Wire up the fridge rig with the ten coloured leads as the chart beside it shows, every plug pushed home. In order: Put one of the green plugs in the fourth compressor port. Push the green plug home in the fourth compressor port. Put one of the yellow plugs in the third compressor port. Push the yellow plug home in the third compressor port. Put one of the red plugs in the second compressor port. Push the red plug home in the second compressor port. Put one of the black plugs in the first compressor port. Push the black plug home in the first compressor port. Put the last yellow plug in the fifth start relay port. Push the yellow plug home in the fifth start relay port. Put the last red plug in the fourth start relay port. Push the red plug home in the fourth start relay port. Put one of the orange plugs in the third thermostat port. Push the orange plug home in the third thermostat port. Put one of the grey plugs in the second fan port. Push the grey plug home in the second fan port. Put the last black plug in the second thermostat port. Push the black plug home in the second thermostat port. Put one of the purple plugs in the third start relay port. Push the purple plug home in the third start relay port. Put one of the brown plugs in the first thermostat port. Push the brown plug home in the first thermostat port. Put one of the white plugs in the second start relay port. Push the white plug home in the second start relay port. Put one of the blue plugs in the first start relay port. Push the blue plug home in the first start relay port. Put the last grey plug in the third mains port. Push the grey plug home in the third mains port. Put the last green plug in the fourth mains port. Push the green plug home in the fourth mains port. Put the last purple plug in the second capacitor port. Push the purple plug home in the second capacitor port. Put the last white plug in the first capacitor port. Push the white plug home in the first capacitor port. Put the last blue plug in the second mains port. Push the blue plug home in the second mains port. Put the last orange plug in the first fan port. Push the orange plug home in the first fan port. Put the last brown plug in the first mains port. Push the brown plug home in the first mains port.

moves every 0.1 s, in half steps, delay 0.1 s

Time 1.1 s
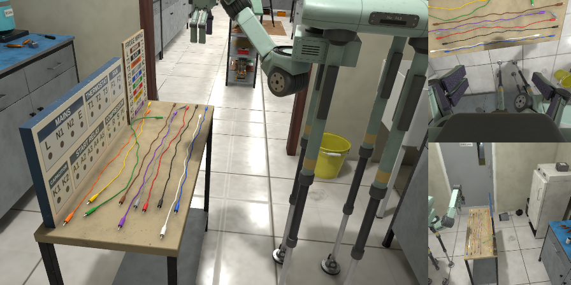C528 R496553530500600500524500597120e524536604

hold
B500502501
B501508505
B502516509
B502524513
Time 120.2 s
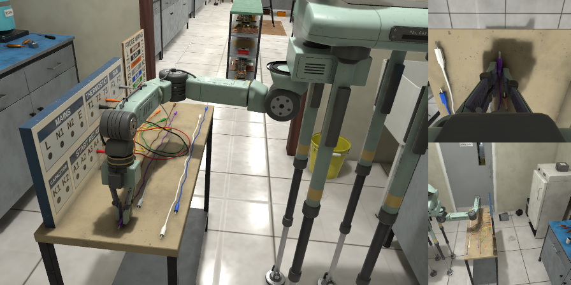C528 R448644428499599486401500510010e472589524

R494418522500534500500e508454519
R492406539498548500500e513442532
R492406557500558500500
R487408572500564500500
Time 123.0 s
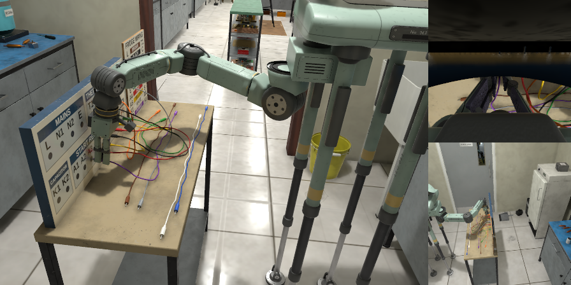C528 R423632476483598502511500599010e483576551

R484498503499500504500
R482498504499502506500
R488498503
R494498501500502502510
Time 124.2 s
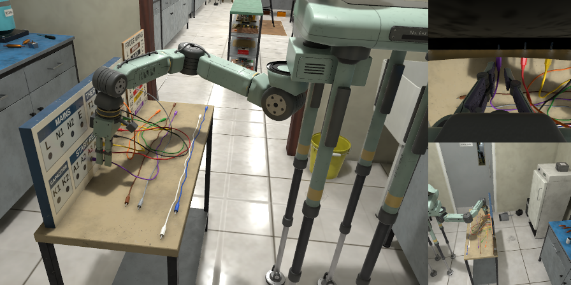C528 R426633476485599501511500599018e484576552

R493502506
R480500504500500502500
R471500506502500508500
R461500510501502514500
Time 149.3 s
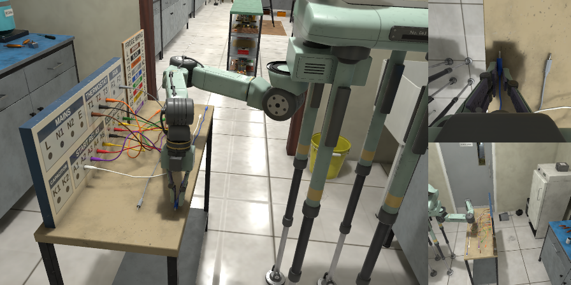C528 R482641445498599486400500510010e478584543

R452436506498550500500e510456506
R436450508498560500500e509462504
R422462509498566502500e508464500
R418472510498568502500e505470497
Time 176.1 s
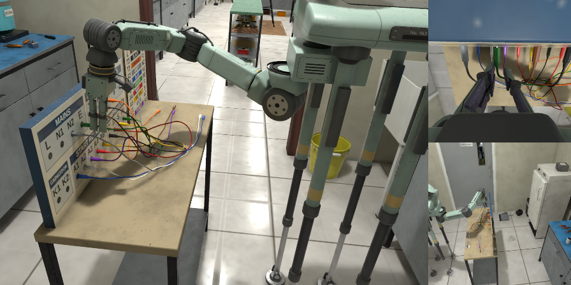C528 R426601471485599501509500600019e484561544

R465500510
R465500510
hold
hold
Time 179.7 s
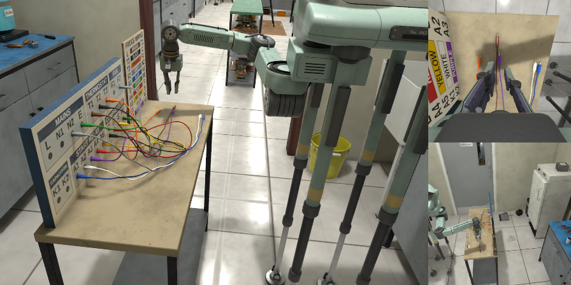C528 R464622597501599514600500491018e552575595

hold
hold
hold
R505516497498500502497e511504502
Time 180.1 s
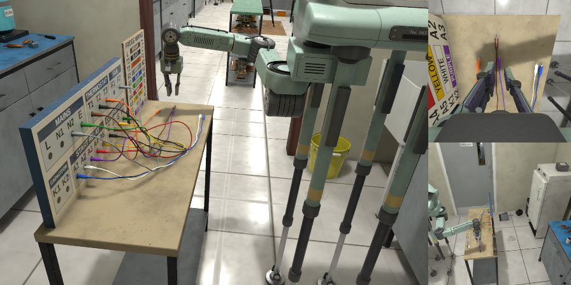C528 R464623598502599514599500490018e552576596

R509534494497500507500e524516505
R508552492491498514500e541542509
R507564492486496519500e549560510
R501564494486494521500
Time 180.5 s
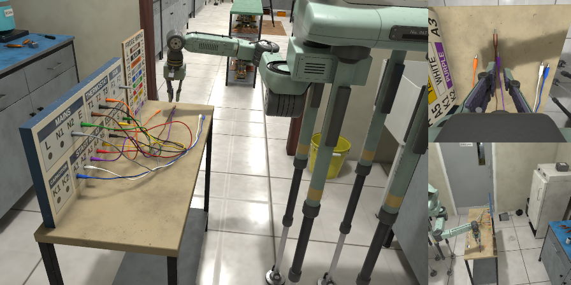C528 R465632597494599509599507490015e557581597

R495556497488496519500
R494542499492498512500
R496532501
R498520498
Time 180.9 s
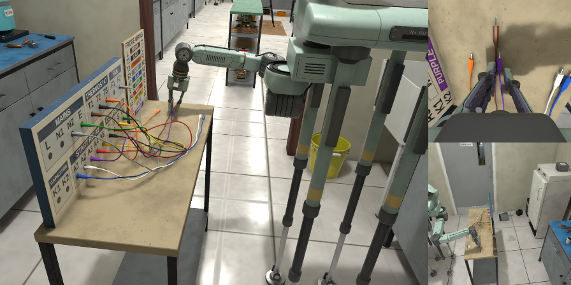C528 R465643597483598502598518492015e565593597

R500512500
R504506501500500498500
R510502500501500496500
R514500499501500496500
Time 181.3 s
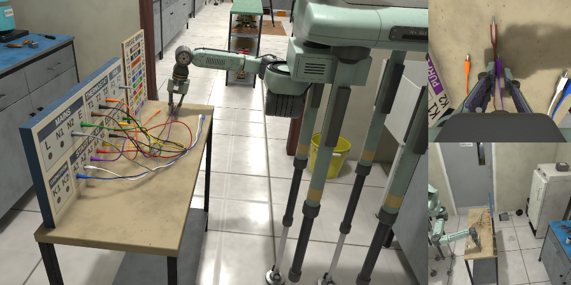C528 R465645596484599502598516492015e565595597

R514500499499500496500
R514498499499500494500
R512500499500500492500e497486503
R504504501499500484500e472480502
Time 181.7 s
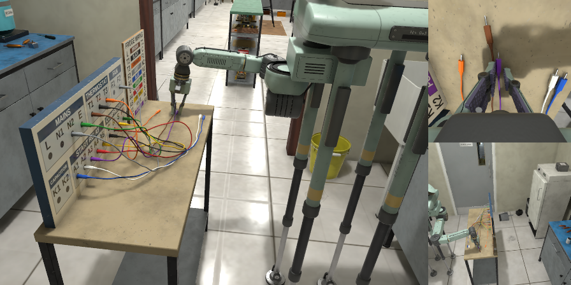C528 R468645596487599502599513492015e566594597

R500506500499500476500
R498506498500500482500
hold
hold
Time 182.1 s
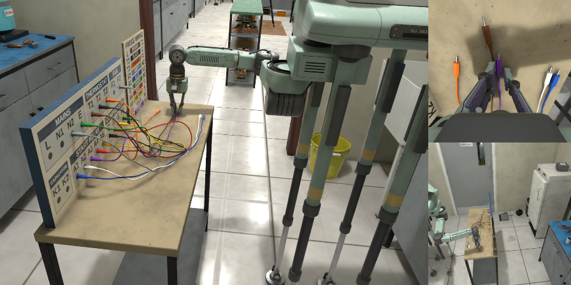C528 R468645596500600501600501492015e559590597

hold
hold
R500502500499500504500
R502498500500500510500
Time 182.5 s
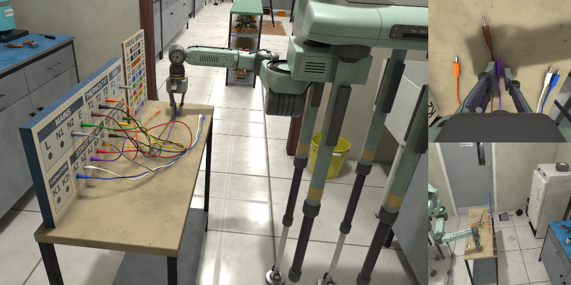C528 R468645596499600501600501492015e559590597

R506496499
R510498498
R510500498500500498500
R510502500499500496500
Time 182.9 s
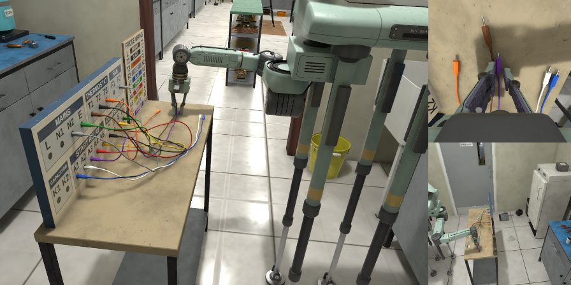C528 R470645596495600502600505492015e563591597

R506506501499500494500
R502508502500500492500
R500506500
hold
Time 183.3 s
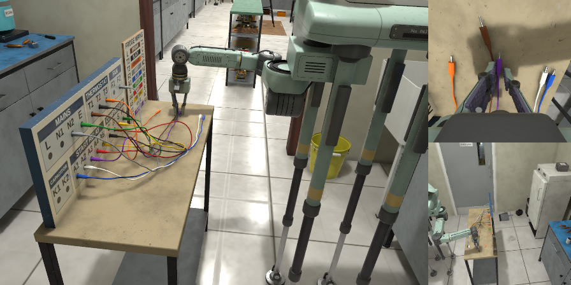C528 R471645596499600501600501492015e561591597

hold
hold
hold
R500502500501500504500
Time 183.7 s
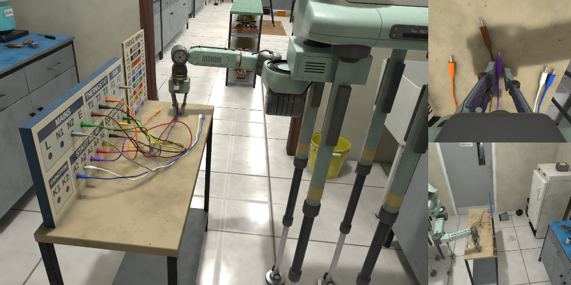C528 R471645596499600501600501492015e561591597

R502498500500500508500
R506498501
R508498500
R510498498
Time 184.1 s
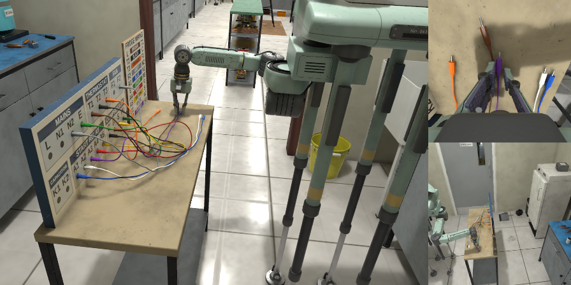C528 R472645596495600501600505492015e564592597

R510500500502500498500
R506506501501500494500
R500508500498500492500e484490499
R500506500499500494500
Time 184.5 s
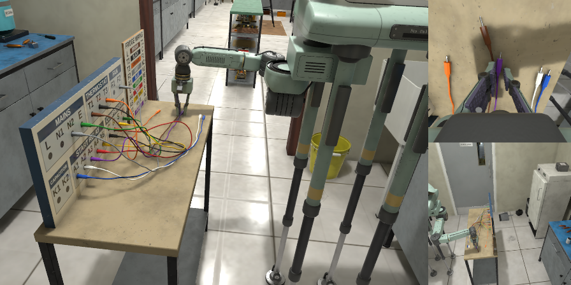C528 R473645596498600501600502492015e565592597

R500506500
hold
hold
R500506500500500500485
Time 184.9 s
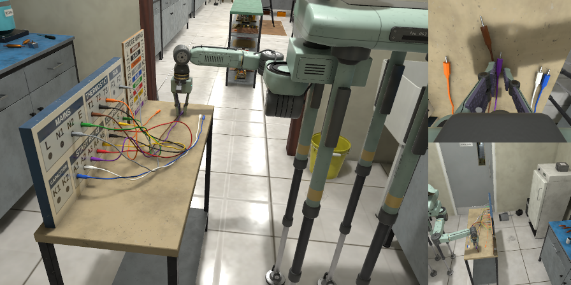C528 R473645596500600501600500492015e563590597

hold
hold
hold
hold
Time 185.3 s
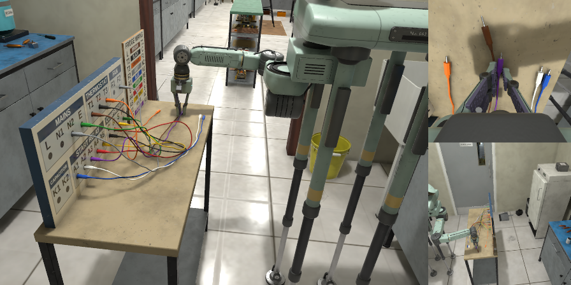C528 R473646596499600501600501492011e564590597

hold
hold
R502498500
R504490499
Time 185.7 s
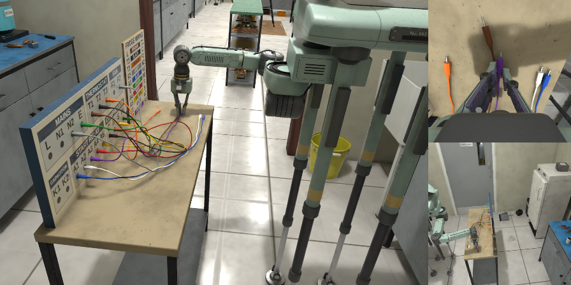C528 R473645596499600501600501492010e564590597

R510484498
R516486499
R522496499
R524508499
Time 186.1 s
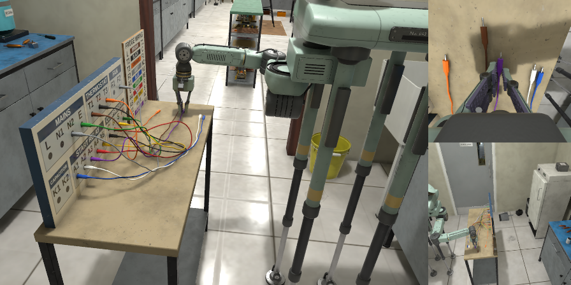C528 R476643595499600501600501492010e565589597

R518512498500500498500
R510514498500500498510
R504508499500500500505
hold
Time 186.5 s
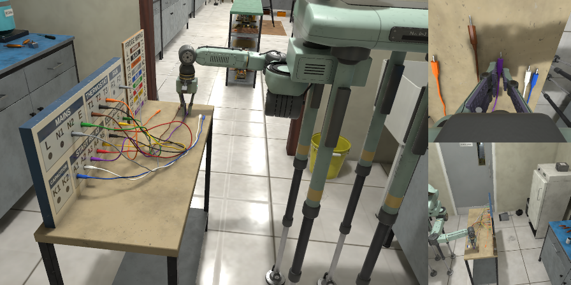C528 R479645595500600501600500492010e569591597

R500500500
hold
hold
hold
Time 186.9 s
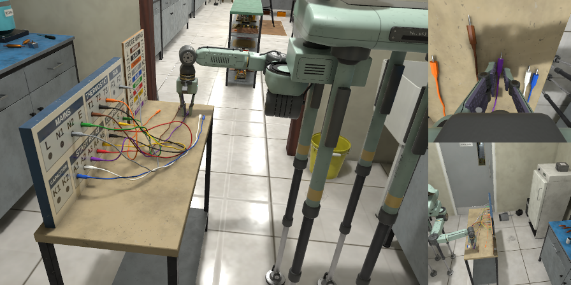C528 R479646595500600501600500492016e569591597

hold
R500500500508506498500
R500500498514510499500
R499500496518512498500e492476500
R499500496516512499500
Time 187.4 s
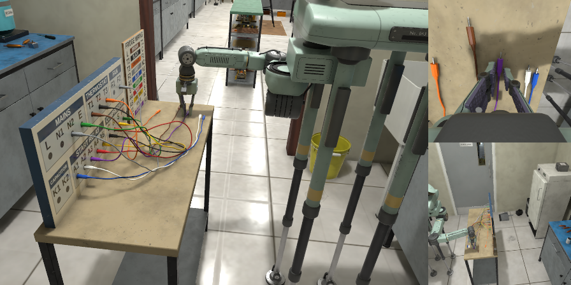C528 R479646595501600506599500488016e569590597

R498500498510508498500
R498502498
hold
hold
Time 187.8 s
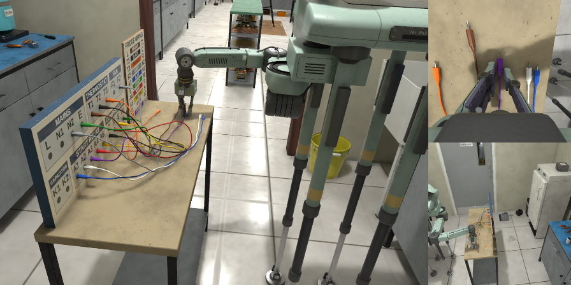C528 R479646594503599514598500482015e567586597

R502502500500500500484
hold
hold
hold
hold
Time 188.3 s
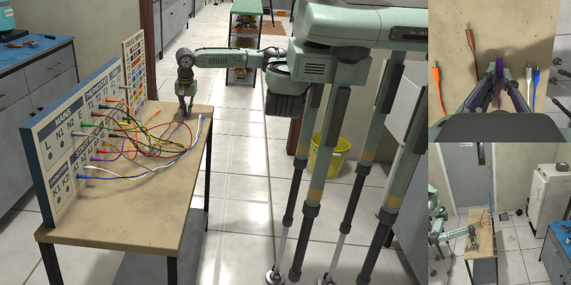C528 R479646594503599514598500482011e567587597

hold
hold
hold
R500480500
R500454498500498500500
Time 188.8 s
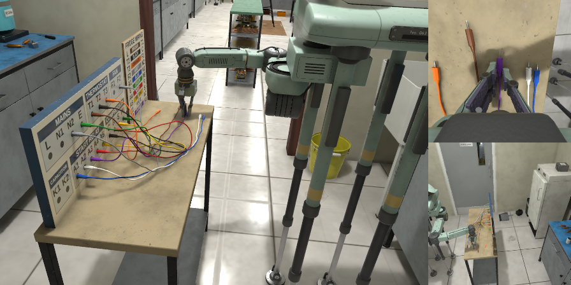C528 R479646594503599514598500482010e567587597

R496428491500494500500
R494412481500490500500e493454495
R489398468500486500500e484438491
R486390456500484500500e484414483
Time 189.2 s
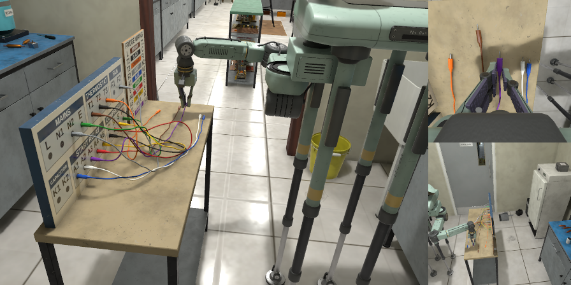C528 R478631592502599514599500486010e566580596

R482390447500480500500e479412478
R481394439500476500500e471430480
R480406427500474500500e464452483
R479418412500472500500e457458483
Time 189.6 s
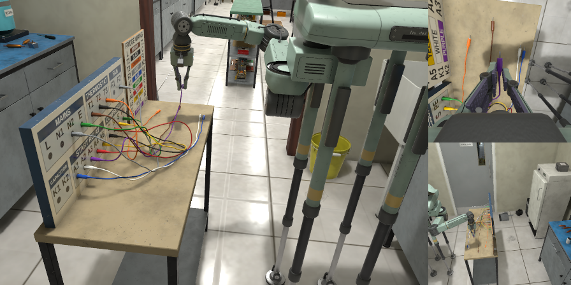C528 R474608581499599515600501501010e561563592

R478438398500472500500e451462480
R478454388500470500500e444466479
R479470384500470500500e435482482
R482482379500470500500e426494481
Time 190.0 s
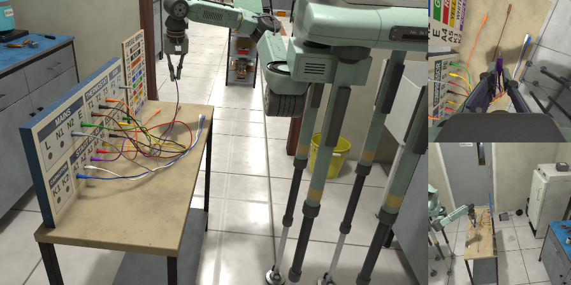C528 R469593560496599515597501523010e551554588

R482494379498472500500e425494477
R481500375498472500500e424486470
R481500375500470500500e422480462
R482500379500470500500e422482453
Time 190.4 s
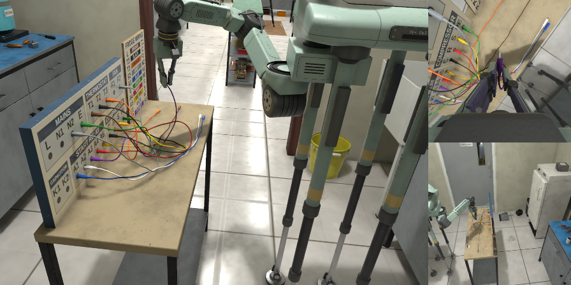C528 R465591533493599514590500544010e534551583

R481502377498470500500
R481502377498472500500e414498443
R481500375498470502500
R481500375500470502500e409510428
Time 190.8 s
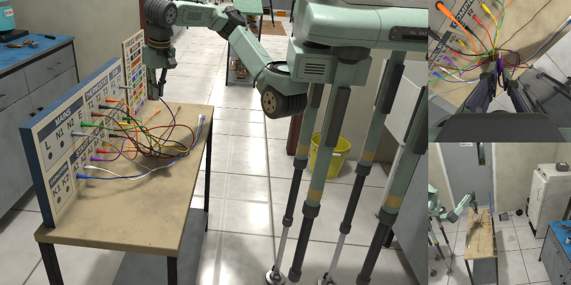C528 R460591506490599512578500562010e516548572

R481500377500470502500e407520420
R482502379500470500500
R481504375498470500500
R481506375498470502500
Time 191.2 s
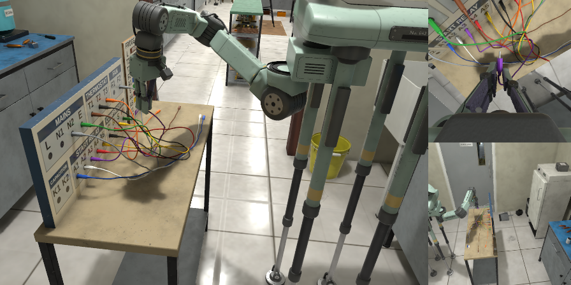C528 R455591479487599510562500579010e496551555

R476518380498470502500e451504406
R471530388498472502500e458510409
R465552397498472502500e459528417
R458576413498472502500e463542432
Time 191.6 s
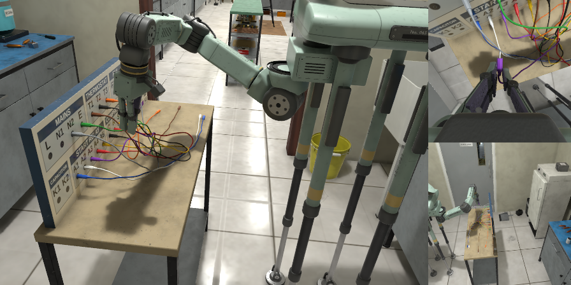C528 R450595453485599508543500590010e484552533

R452594441498472500500e468552456
R451606462498474500500e472558475
R448608479498478502500
R448600489498482502500
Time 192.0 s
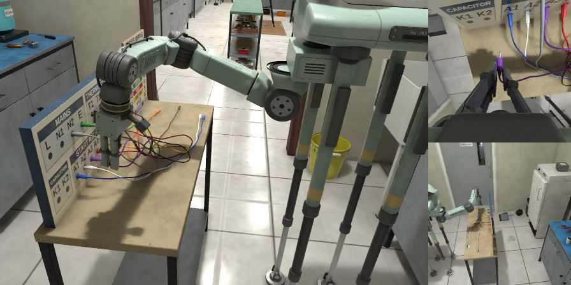C528 R440614438484599504524499597010e477562522

R444578498498486502500
R442552505500488502500e493530495
R448528507500492500500e497514497
R459510507
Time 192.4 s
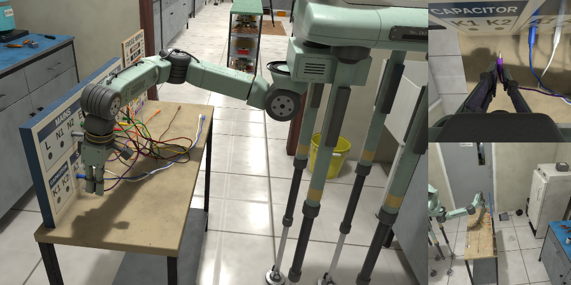C528 R429631437483598503512499599010e473573519

R470500504
R480500502
R486498501
R488500503
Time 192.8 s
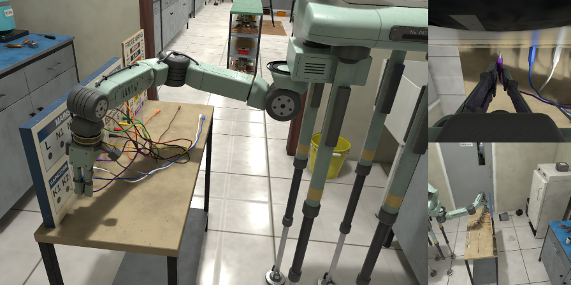C528 R422632438483599502511500599010e473574517

R490500502
R490500500
R492500502
hold
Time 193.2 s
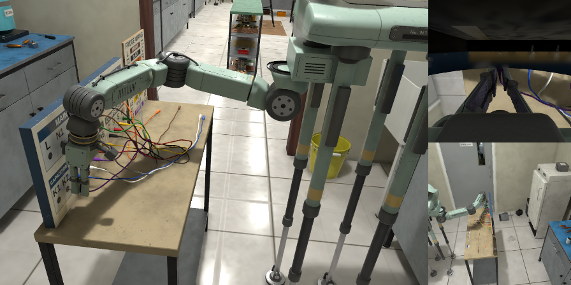C528 R420632438483599502511500599010e472575517

hold
R488500503
R482498502
R480498504499500506500
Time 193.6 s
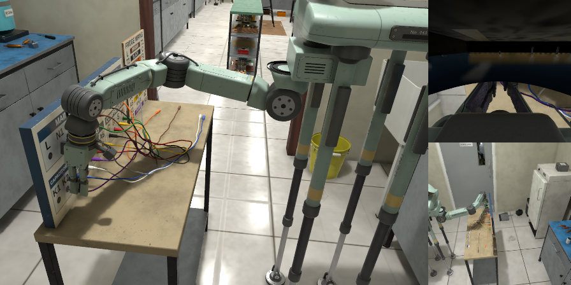C528 R419632438484599502510500599010e472575516

R480500504500500508500
R486498503
R492498502500502502510
R494498501500502500508
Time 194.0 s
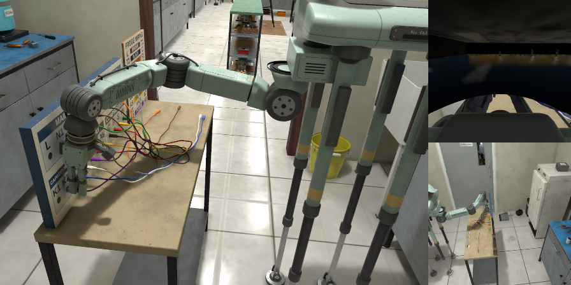C528 R418632438483598502510500599011e472575516

hold
hold
R506502499
R525508501500498498500
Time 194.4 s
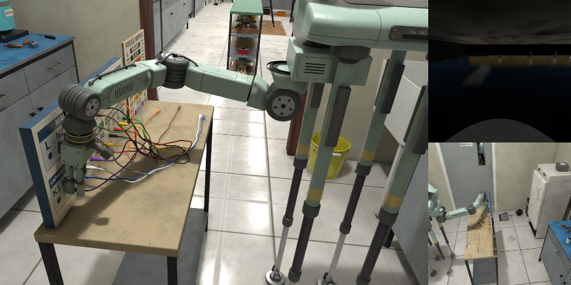C528 R418632439483599502511500599018e472575516

R543512501499498494500e502500518
R534508505499500494500e501500516
R510502508e502496510
R491502506e500498500
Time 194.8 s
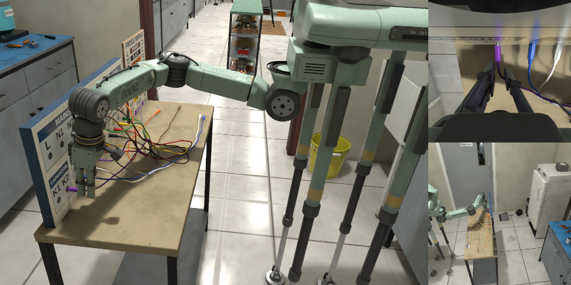C528 R424633439486599501510500599018e473575519

R479502505500500502500
R467500509502500510500
R454500516502502518500
R455500518501502516500
